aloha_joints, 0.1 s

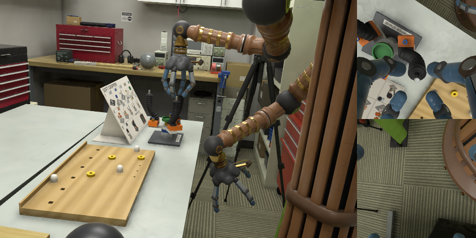R joints 5 36 -106 80 35 -103 -6, 361 16 620, 5 -52 -85, -13 84 -52, 195, tips 0 -110 179, 109 0 179, 0 109 179, -109 0 179. L joints -59 71 86 105 -72 -97 -6, 666 156 1009, 1 0 -100, -79 -61 -1, 51, tips 0 35 179, 35 0 179, 0 -36 179, -35 0 179. Torso joints 412. Base. Camera -601 907 1311, 82 -50 -28, -50 -86 7
[-1.026, 1.247, 1.509, 1.826, -1.262, -1.695, -0.111, 0.26, 0.000, 0.035, 0.179, 0.035, 0.000, 0.179, 0.000, -0.036, 0.179, -0.035, 0.000, 0.179, 0.079, 0.626, -1.850, 1.389, 0.603, -1.806, -0.104, 1.00, 0.000, -0.110, 0.179, 0.109, 0.000, 0.179, 0.000, 0.109, 0.179, -0.109, 0.000, 0.179, 0.412, 0.000, 0.000, 0.000]

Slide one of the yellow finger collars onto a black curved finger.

[-1.025, 1.250, 1.502, 1.826, -1.269, -1.701, -0.112, 0.26, 0.000, 0.035, 0.179, 0.036, 0.000, 0.179, 0.000, -0.035, 0.179, -0.036, 0.000, 0.179, 0.079, 0.626, -1.850, 1.389, 0.603, -1.806, -0.104, 1.00, 0.000, -0.110, 0.179, 0.109, 0.000, 0.179, 0.000, 0.109, 0.179, -0.109, 0.000, 0.179, 0.412, 0.000, 0.000, 0.000]
